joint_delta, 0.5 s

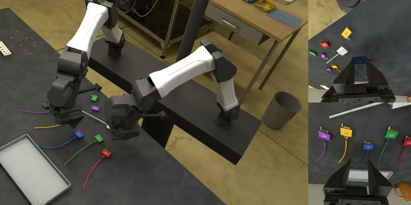R joints 22 42 70 55 98 31, 492 -125 872, 27 -4 -96, 17 99 0, 50. L joints 31 32 88 47 79 5, 395 55 869, 9 -28 -96, 47 86 -20, 31. Camera 922 369 1659, -65 -30 -70, -57 80 19

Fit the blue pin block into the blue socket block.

R542514518470502501500 L442511450546349581495
